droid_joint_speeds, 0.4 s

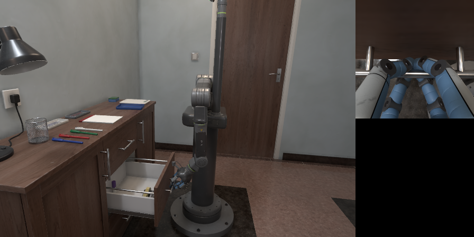R joints -90 91 2 100 -104 44 -27, 170 300 416, 65 3 -76, -53 -70 -48, 0, tips 0 -10 148, 6 -2 146, 1 5 146, -6 -2 146. Camera -62 1479 1164, 17 -95 -26, -98 -18 2

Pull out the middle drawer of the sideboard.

[0.03, 0.02, 0.14, -0.02, 0.03, 0.14, -0.05, 1.00, 0.000, 0.000, 0.000, 0.000, 0.000, 0.000, 0.000, 0.000, 0.000, 0.000, 0.000, 0.000]
